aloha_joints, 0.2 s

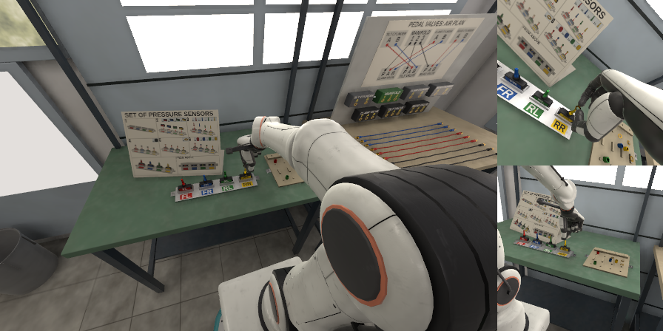R joints 8 -10 128 4 30 -25, 551 -24 951, 1 0 -100, 100 1 1, 1, tips 24 50 154, 26 81 156, 9 63 96, -14 59 85, -30 57 77. Torso joints 422. Base. Camera 19 132 1492, 68 -21 -70, -30 -95 0
[0.133, -0.175, 2.229, 0.071, 0.520, -0.428, 0.01, 0.024, 0.050, 0.154, 0.026, 0.081, 0.156, 0.009, 0.063, 0.096, -0.014, 0.059, 0.085, -0.030, 0.057, 0.077, 0.422, 0.000, 0.000, 0.000]

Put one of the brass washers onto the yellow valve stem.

[0.131, -0.167, 2.248, 0.088, 0.489, -0.428, 0.00, 0.024, 0.053, 0.153, 0.027, 0.079, 0.155, 0.009, 0.063, 0.095, -0.014, 0.059, 0.084, -0.030, 0.057, 0.077, 0.422, 0.000, 0.000, 0.000]
